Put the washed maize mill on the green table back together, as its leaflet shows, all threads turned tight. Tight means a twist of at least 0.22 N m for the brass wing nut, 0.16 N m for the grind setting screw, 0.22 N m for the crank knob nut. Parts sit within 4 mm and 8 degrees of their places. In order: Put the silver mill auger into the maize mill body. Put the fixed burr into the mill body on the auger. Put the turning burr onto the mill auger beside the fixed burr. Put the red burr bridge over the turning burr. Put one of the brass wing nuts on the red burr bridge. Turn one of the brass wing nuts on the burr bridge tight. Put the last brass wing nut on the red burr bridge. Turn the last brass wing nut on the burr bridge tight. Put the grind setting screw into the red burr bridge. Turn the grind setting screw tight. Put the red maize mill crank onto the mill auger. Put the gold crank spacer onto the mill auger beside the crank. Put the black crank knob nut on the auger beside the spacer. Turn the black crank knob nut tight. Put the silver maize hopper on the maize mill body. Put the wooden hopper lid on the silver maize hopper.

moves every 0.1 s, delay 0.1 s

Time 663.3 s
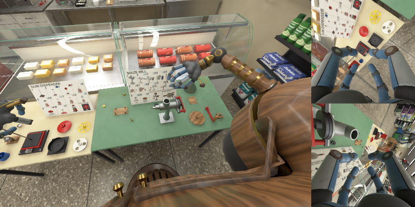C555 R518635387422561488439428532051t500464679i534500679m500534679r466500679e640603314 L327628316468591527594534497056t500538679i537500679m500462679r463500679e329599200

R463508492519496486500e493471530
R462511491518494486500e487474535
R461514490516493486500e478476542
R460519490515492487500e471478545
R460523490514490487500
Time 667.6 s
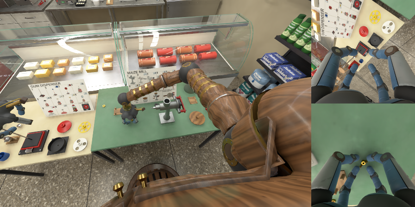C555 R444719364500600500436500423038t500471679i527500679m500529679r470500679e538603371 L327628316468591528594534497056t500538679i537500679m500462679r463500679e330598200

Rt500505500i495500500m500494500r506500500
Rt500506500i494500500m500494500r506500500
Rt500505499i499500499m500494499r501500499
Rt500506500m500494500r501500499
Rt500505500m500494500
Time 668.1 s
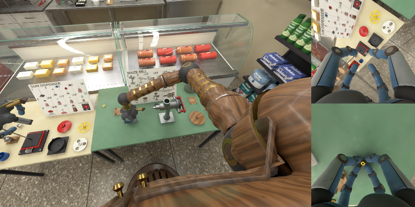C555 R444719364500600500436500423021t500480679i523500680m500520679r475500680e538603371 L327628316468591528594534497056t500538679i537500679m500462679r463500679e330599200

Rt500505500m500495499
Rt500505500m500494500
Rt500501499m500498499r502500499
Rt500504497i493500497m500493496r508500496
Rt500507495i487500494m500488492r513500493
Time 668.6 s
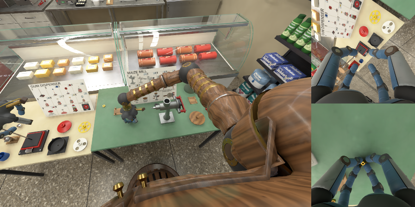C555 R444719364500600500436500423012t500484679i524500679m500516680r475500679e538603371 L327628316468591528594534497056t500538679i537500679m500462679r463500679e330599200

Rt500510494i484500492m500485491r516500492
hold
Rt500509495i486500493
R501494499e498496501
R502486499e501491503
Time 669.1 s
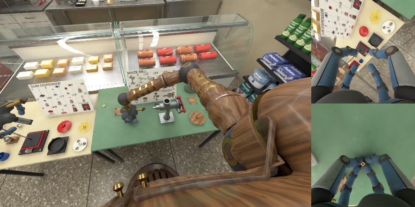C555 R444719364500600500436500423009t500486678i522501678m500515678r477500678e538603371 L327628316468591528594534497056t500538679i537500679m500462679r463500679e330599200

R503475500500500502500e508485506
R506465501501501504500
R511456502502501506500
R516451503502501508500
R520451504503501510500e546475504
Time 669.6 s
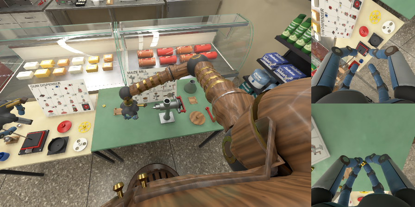C555 R447701365493600503435497424009t500486678i522501678m500515678r477500678e547594374 L327628316468591528594534497056t500538679i537500679m500462679r463500679e331598200

R523452504503501511500e550476500
R526454505502501511500e554478496
R528455506501501511500
R531458506501501511500
R533459508500501511500
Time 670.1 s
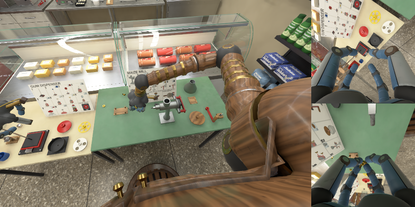C555 R460675368472596508435488425009t500486678i522501678m500515678r477500678e576581373 L327628316468591528594534497056t500538679i537500679m500462679r463500679e330599200

R535462508499501511500
R537464509498500512500
R538467509497500512500e560489465
R539470510496500512500e557491461
R540474510495499513500e555497456
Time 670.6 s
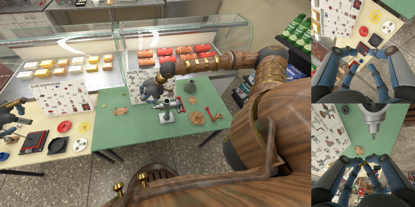C555 R478655373453588506438472426009t500486678i522501678m500515678r477500678e610574358 L327628316468591528594534497056t500538679i537500679m500462679r463500679e330599200

R541477510494498514500i486499492m499486492r514501493e551506452
R541481510494498515500e543516451
R541484511494498515500e535529451
R540489511493497515500e526540454
R539492511492496515500e516544460
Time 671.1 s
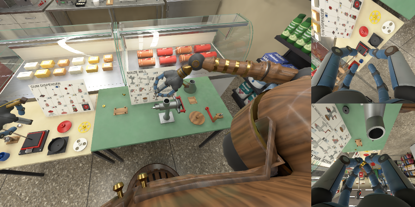C555 R499643378432573496451450428009t500486678i521500678m500515678r477500678e636579332 L327628316468591528594534497056t500538679i537500679m500462679r463500679e330599200

R539496510492497515500e508547464
R539499509493498516500e504546465
R539504509494499517500e500544468
R539507509494500516500e495541473
R538512509495500515500e491539478
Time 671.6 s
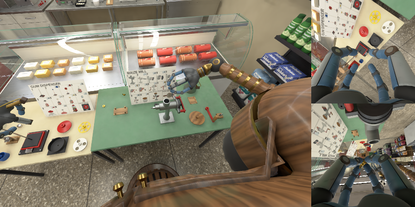C555 R520642384414548486472430435009t500486678i521500678m500515678r477500678e642602310 L327628316468591528594534497056t500538679i537500679m500462679r463500679e329599200

R537517509495500515500i486500493r514499493e489536483
R536523508495501514500e487532489
R534526508495501513500e485529494
R532531507495500512500e482527500
R528536506495500512500e481524506
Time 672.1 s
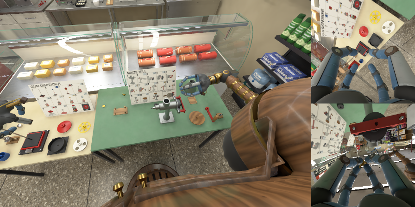C555 R540652389404522484491419442009t500486678i521500678m500515678r477500678e636621300 L327628316468591528594534497056t500538679i537500679m500462679r463500679e329599201

R524540505495500511500e479522511
R519542504495500509500e477521514
R509540502496500507500e477519516
R500534500497499505500e479516515
R493522498497499503500e485511510
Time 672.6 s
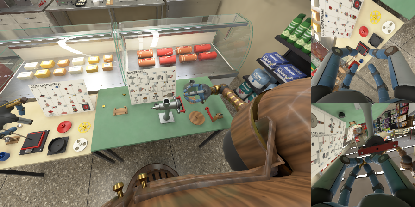C555 R550673391401503483506414449009t500486678i521500678m500515678r477500678e625633304 L327628316468591528594534497056t500538679i537500679m500462679r463500679e329599200

R490510498498500502500e492506505
R494503498e496503502
R498501498
hold
hold
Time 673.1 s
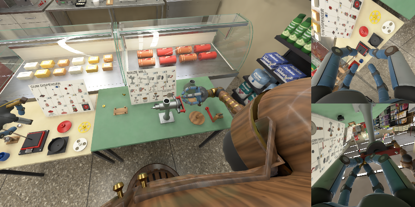C555 R547677391401500483509413451009t500486678i521500678m500515678r477500678e621637307 L327628316468591528594534497056t500538679i537500679m500462679r463500679e329599200

hold
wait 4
R499499498500500501500
R499499497500500502500
R498499498
R496499498
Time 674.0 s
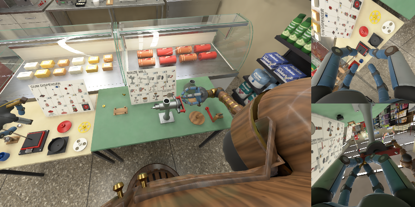C555 R547677390401498483510414451009t500486678i521500678m500515678r477500678e620637306 L327628316468591528594534497056t500538679i537500679m500462679r463500679e329599200

R495500498
R495500498
R495499498
R495499498498500500500
R497499499492500499500e502497503
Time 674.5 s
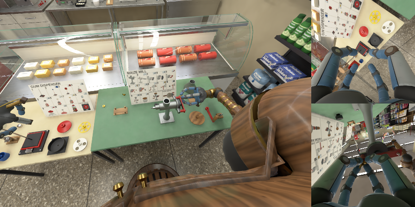C555 R544677390401498483510413451009t500486678i521500678m500515678r477500678e620638306 L327628316468591528594534497056t500538679i537500679m500462679r463500679e329599200

R498499499483500497500
R498499498468500495500e508489506
R498499499455500492500
R498499499449500491500i486502493m498486492r514499494e512480510
R498499499447500491500e513477512
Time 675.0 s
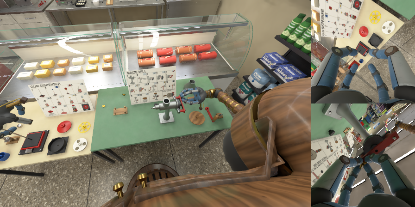C555 R544676390401498484501400505009t500486678i521499678m500514678r477501678e623634307 L327628316468591528594534497056t500538679i537500679m500462679r463500679e329599201

R498499499447500491500e512477514
R498499499448500491500
R498499500451500491500e508477516
R498499500453500492500
R497499500454500492500e502488511
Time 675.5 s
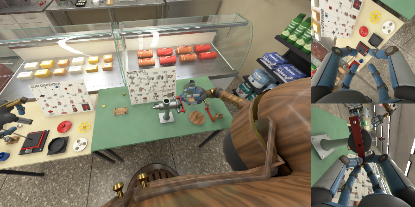C555 R544676390401500485487450585009t500485678i521500678m500514678r477500679e630621314 L327628316468591528594534497056t500538679i537500679m500462679r463500679e329599201

R497500500454500492500i486503492r513498493e500495506
R498500500454500492500e499498505
R498500500454500492500e498499504
R497500500455500492500e498500504
R498500500455500492500e498500504
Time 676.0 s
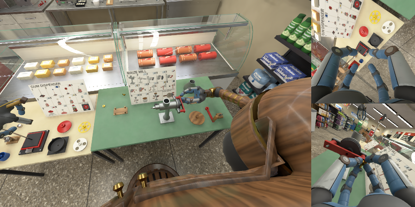C555 R544676391401502484486536592009t500485678i521500678m500514678r477499678e631617317 L327628316468591528594534497056t500538679i537500679m500462679r463500679e329599201

R498500499454500492500e497500504
R498501499454500492500e497500504
R498501499455501492500e498500504
R498501499455501492500e498500503
R498501499454500492500i487501493m500488493r514500493e496502503
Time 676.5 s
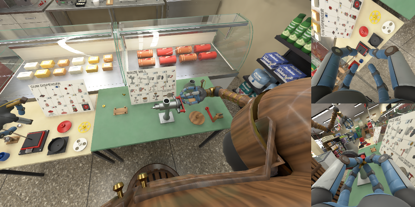C555 R543677391402502482497595532009t500485678i521501677m499514678r476499678e630617318 L327628316468591528594534497056t500538679i537500679m500462679r463500679e329599201

R498501498454500492500e496503503
R498501498454500492500e497503502
R498500498454500492500e497503502
R498500498455500492500e497503502
R498500498455500492500e497503502
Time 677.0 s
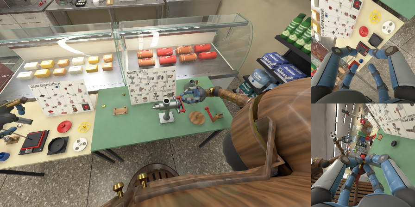C555 R544677390402501481511584447009t500485678i521500677m500514678r476499678e629618319 L327628316468591528594534497056t500538679i537500679m500462679r463500679e329599200

R498500498454500492500e497503501
R498500498454500492500e497503500
R498500498454500492500e498503500
R498500498455500492500e498503500
R498499498458500492500e499503498
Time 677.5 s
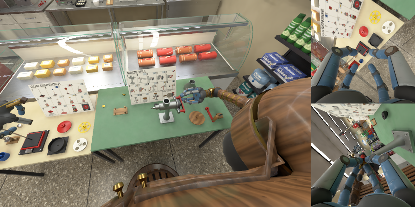C555 R543677390402499481519512402009t500485678i521500677m500514678r476499679e628619319 L327628316468591528594534497056t500538679i537500679m500462679r463500679e329599200

R501499499474500495500e498504498
R503499499491500498500
R503499499e498504500
hold
hold
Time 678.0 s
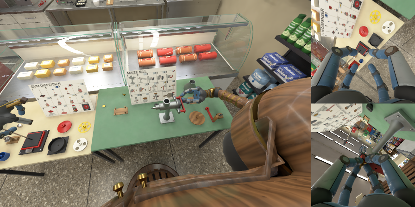C555 R544677390402499481518479404009t500486678i521501678m500515678r476499679e628621317 L327628316468591528594534497056t500538679i537500679m500462679r463500679e330599200

R501500499500500501500t499507497i490500496m499490495r511500495
R499500499t500502499i497500499m500497499r504500499e495509500
R499500499500499501500t500499500i501500500m500501500r499500500
hold
Rt500498499i502500499m500502499r499500499
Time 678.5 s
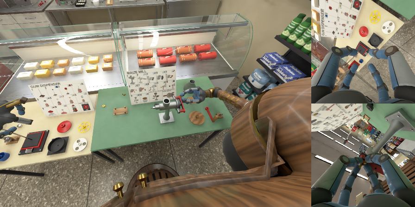C555 R544677390402497481519479404012t500484678i522500678m500516679r474500679e627623316 L327628316468591528594534497056t500538679i537500679m500462679r463500679e329599200

R500500499t500498499i502500499m500502499r498500499
R506499500t500492500i506500500m500508500r495500499e497505498
R513499501503501500500t500488501i509500501m500512501r490500500e496512493
R515499501522502503500r492500500e494517487
R513498501543502505500t500503501i499500501m500497501r502500501
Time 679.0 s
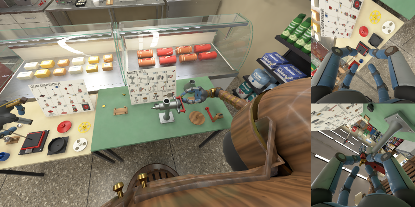C555 R547677391402498482519486403032t500474678i529500678m500525678r467500678e626625315 L327628316468591528594534497056t500538679i537500679m500462679r463500679e329599200

R507498500551501507500t500504500i490500500m500496500r511500500
R501498500552500509500t500505500i489500500m500495500r512500500e489518492
R499499499551500509500i499500499r506500499
R499499499551500509500t500505499i498500498m500493498r503500498e488516494
R500499499551500509500t500502500i498500501m500498500r502500500
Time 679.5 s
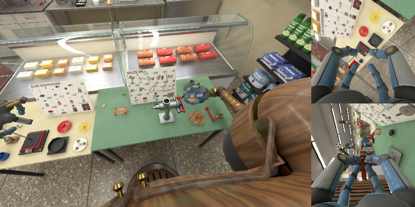C555 R550676391401500483512575434024t500478679i523500678m500522679r476500679e622635307 L327628316468591527594534497056t500538679i537500679m500462679r463500679e329599200

R500500499550500509500t500502500i498500501m500498500r503500501e487514497
R500500499549500509500i497500501
R500499499549500509500i498500499m500498499r502500499e487511499
R500499499549499508500i499500500m500499500r502500500
R500500499549500508500t500502500i497500499m500497499r504500499
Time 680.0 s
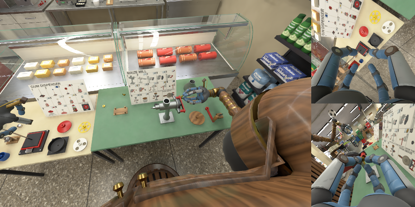C555 R550677391401500483496597525018t500481679i520500678m500519678r480500678e615643304 L327628316468591528594534497056t500538679i537500679m500462679r463500679e329599201

R499500499549500509500t500505497i492500496m500492496r509500496e488510500
R500499499549500509500t500500501i499500500m500501500r501500500
R500499499549499508500t500498501
R500499499548500508500e491506501
R500499499547500508500
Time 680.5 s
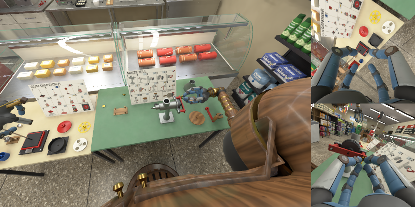C555 R550677391401500483484535592016t500481679i518500678m500518678r483500678e608649303 L327628316468591528594534497056t500538679i537500679m500462679r463500679e329599201

R500499499547500508500
R500499499547500508500e492505502
R500499499547500508500
R500500499547500507500
R500499499547500508500e493504503
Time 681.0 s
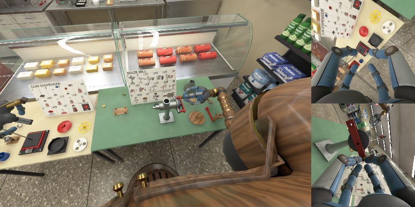C555 R550677391401500483486446583018t500481679i518500678m500519678r482500679e603653303 L327628316468591528594534497056t500538679i537500679m500462679r463500679e329599200

R500499499547499508500
R501499499547500508500
R500500499546500508500e494503502
R499499499547500508500
R499499499547500508500
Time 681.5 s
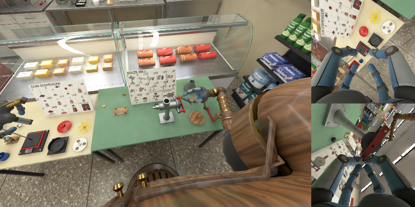C555 R550677391401500483499400508018t500481679i518500678m500519678r482500679e599655303 L327628316468591528594534497056t500538679i537500679m500462679r463500679e330599200

R494500498543500507500e493504500
R487500497536500506500e492505496
R486499496516500503500e496504495
R492499497483500497500m500500501e503499497
R499499499460500493500e508496500
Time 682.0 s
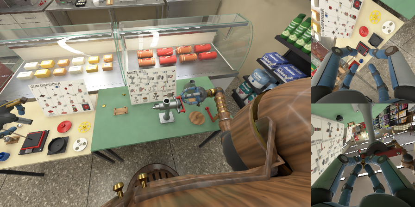C555 R545677390402500483508411456018t500481679i518500678m500519678r482500679e595658302 L327628316468591528594534497056t500538679i537500679m500462679r463500679e330599200

R501499499453500492500
R501500499453500492500t500501500e507496501
R501500499453500492500
R501499499453500492500m498499499e508494501
R500499499453500492500
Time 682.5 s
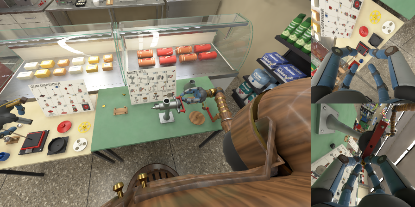C555 R545677390401500483493410542019t500481679i518500678m501520680r482500679e599656301 L327628316468591528594534497056t500538679i537500679m500462679r463500679e329599201

R500500500453500492500m498498499e509493502
R500500500453500492500m498498499
R501499499453500492500t500502499m497499500e510493502
R501499499453500492500
R501500499453500492500e511492502
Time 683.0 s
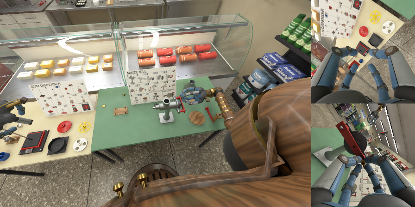C555 R544677390401500483483480596018t500481679i518500678m501519679r482500679e604653302 L327628316468591528594534497056t500538679i537500679m500462679r463500679e330599201

R501500499453500492500
R501499499452500492500t500501499
R501499499451500491500e512490503
R500500499451500491500m498499499
R501499499451501492500e513488504
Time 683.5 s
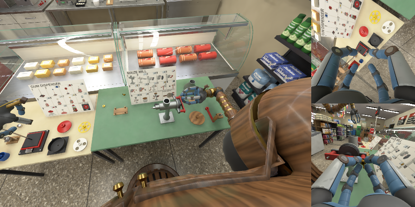C555 R544677390402500482487568572018t500481679i518500678m500519679r482500679e610648302 L327628316468591528594534497056t500538679i537500679m500462679r463500679e330599201

R501499499451501492500
R501499499451500492500
R501500499451500491500e513486507
R500500499451500491500
R501499499450501491500e514484508
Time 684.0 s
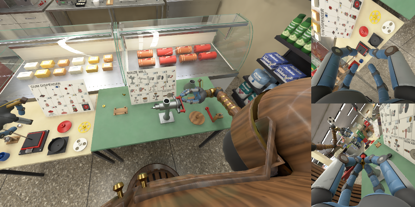C555 R544677390402500482503599486018t500481679i518500678m499519679r482500679e617642304 L327628316468591528594534497056t500538679i537500679m500462679r463500679e330599200

R501499499449501491500m500498500
R501499499448500491500e512482511
R500500499450500492500
R500500500467500494500m500498499
R500499499487500498500
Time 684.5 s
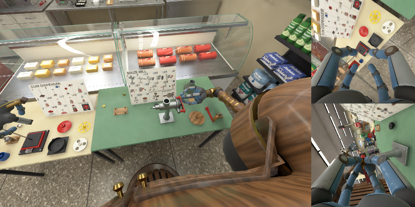C555 R544677390402500483515545412017t500481679i518500678m499518679r482500679e624633309 L327628316468591528594534497056t500538679i537500679m500462679r463500679e329599201

Rt500501500m501500499
hold
R501500499
R507500500508500501500e496505499
R513499501518500503500e492511497
R513499502531500505500m500501501
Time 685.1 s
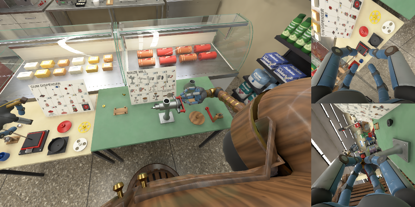C555 R545677390402500483515545412017t500481679i518500678m500518678r482500679e624633309 L327628316468591528594534497056t500538679i537500679m500462679r463500679e329599200

R508499501543500507500t500499500
R504499499548500508500t500499500e488514497
R501500499549500509500e488513497
R500499499547500508500
R499499499543500507500
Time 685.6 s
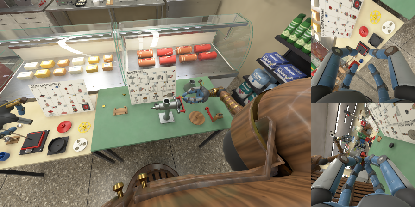C555 R550677391401500483505595470018t500481679i518500678m500519679r482500679e618640305 L327628316468591528594534497056t500538679i537500679m500462679r463500679e329599201

R500499499541499507500e492505502
R500500499544499508500e494503503
R501499500548500509500
R500499499549500509500e488510500
R500499499549500508500
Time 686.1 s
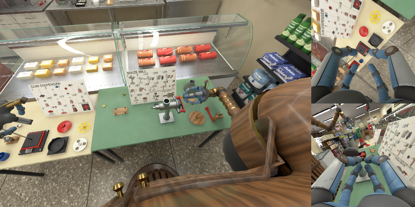C555 R550677391401500483491584553018t500481679i518500678m500519679r482500679e612646304 L327628316468591528594534497056t500538679i537500679m500462679r463500679e329599200

R500499499548500508500e490507501
R500499499548500508500
R500500499548500508500
R500500499547499508500e491505502
R500499499547499508500
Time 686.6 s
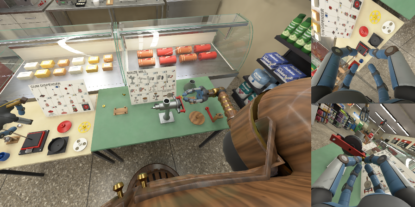C555 R550677391401500483483505599018t500481679i518500678m500519679r482500679e606651303 L327628316468591528594534497056t500538679i537500679m500462679r463500679e329599201

R500499499547500508500e492504502
R500500499547500508500
R501499499547500508500
R500499499547500508500e493504501
R499499499547500508500
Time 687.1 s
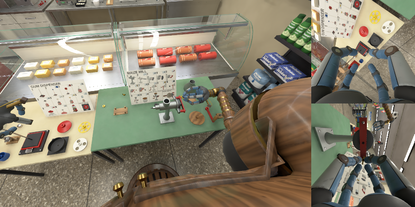C555 R550677391401500483489423563018t500481679i518500678m500519679r482500679e601654303 L327628316468591528594534497056t500538679i537500679m500462679r463500679e329599200

R501499499547500508500e495503502
R500499499547500508500
R498500498547500508500
R492500497542500507500e491504499
R485499497534500506500e489506497
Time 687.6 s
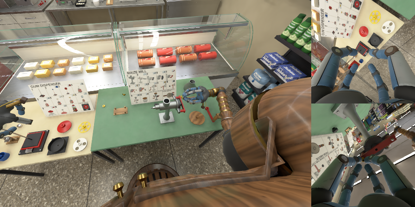C555 R549677391401500483504403477018t500481679i518500678m500519679r482500679e597656303 L327628316468591528594534497056t500538679i537500679m500462679r463500679e329599201

R487499497510500501500e489507497
R494499498477500496500e496503499
R500499499458500493500e503498500
R501500499453500492500
R501500499452500492500i500501501r500499500e507496500
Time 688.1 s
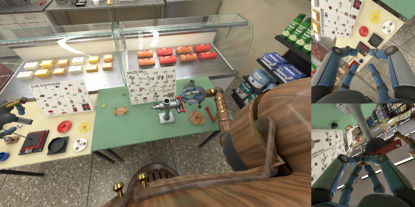C555 R544677390402500483503402483018t500481679i519499678m500519679r481501679e594658302 L327628316468591528594534497056t500538679i537500679m500462679r463500679e330599201

R500499499452500492500
R500499499453500492500
R500499499453500492500e508495501
R500499499453500492500
R501500499453500492500i499502499r501498500e509494501
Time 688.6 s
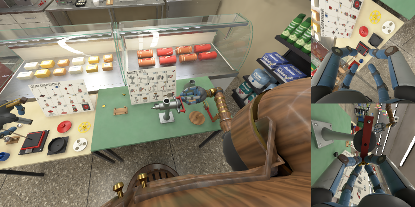C555 R544677390402500483488427568018t500481679i519499680m500519679r481501679e598657301 L327628316468591528594534497056t500538679i537500679m500462679r463500679e330599200

R501500499453500492500
R501500499453500492500
R500499499453500492500e509494501
R500499499453500492500i498502499
R501499499453500492500r501499499e510492502
